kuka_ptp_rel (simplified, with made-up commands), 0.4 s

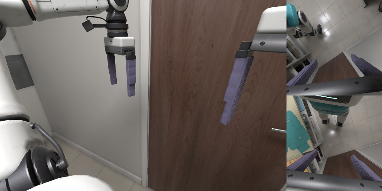R joints 144 -5 -106 65 -34 98 -114, 367 71 1246, 0 0 -100, 0 100 0, 128. L joints 13 133 -2 94 133 -98 1, 319 476 1214, 0 0 -100, 0 100 0, 128. Torso joints 380. Base. Head 54 25. Camera 126 75 1382, 53 73 -43, 81 -59 0

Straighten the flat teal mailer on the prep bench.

L: PTP_REL {A1 0.07, A2 -0.01, A3 -0.03, A4 0.03, A5 -0.01, A6 -0.01, A7 0.00}
SET_base({forward 25.5, left 0.0, turn_left -0.01})
